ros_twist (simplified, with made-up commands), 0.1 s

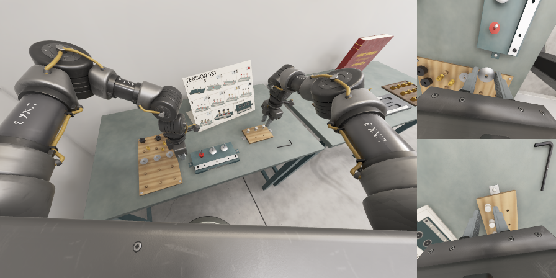R 677 -308 58, 0 0 -100, -94 -33 0, 29. L 440 134 89, 0 0 -100, -94 -33 0, 36. Base. Camera 123 2 647, 59 2 -81, 3 -100 0

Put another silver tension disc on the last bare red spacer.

right_twist: {linear: {x: 0.000, y: 0.000, z: 0.000}, angular: {x: 0.00, y: 0.00, z: 0.00}}
right_gripper: {position: 0.029}
left_twist: {linear: {x: 0.076, y: -0.207, z: 0.024}, angular: {x: 0.00, y: 0.00, z: 0.00}}
left_gripper: {position: 0.000}
cmd_vel: {linear: {x: 0.000, y: 0.000}, angular: {z: 0.00}}
